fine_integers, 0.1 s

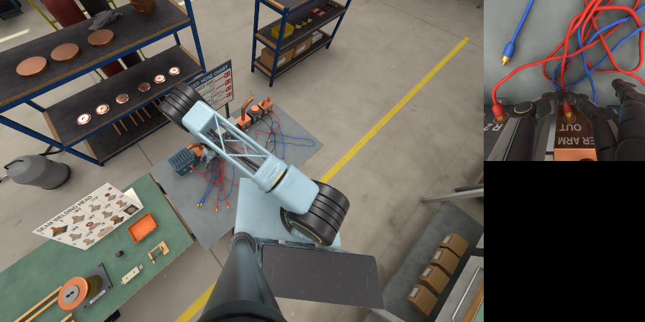R 468 463 60, 3 3 -100, -69 73 1, 0, tips 0 -12 176, 30 95 176, 0 11 179, -30 95 176. Base. Head 5 68. Camera -3 209 1180, 38 4 -92, 10 -100 0
46814,46263,5974,-11445,28847,319,0,0,-1185,17620,3034,9458,17620,0,1051,17916,-3034,9455,17614,0,0,0,953,11787

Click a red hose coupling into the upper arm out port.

46615,46936,6100,-12094,28470,420,33,0,959,16573,3034,9486,17670,0,-2350,15916,-3034,9459,17610,14,1,-3,927,11775
